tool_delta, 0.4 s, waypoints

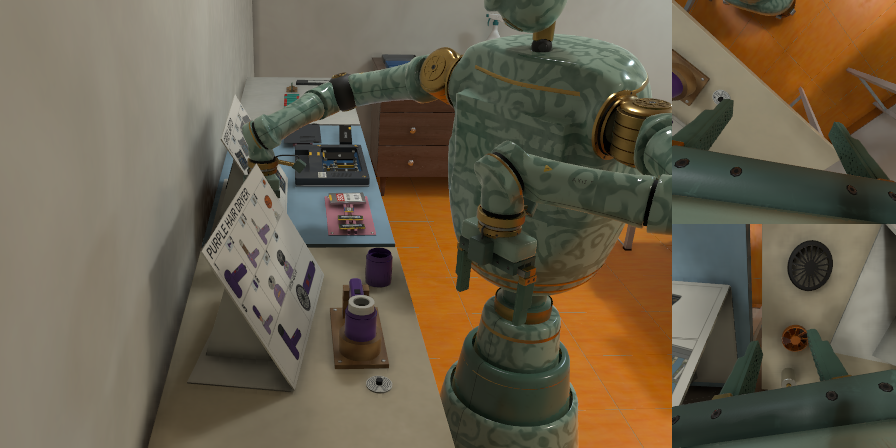R -154 687 1514, 1 100 0, 35 0 -94, 52. L 250 557 942, 0 100 0, 56 0 -83, 110. Base. Camera 780, 1 42 91, 100 -2 0

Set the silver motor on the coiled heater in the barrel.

R390484494500499520500 L500500500 B500500500
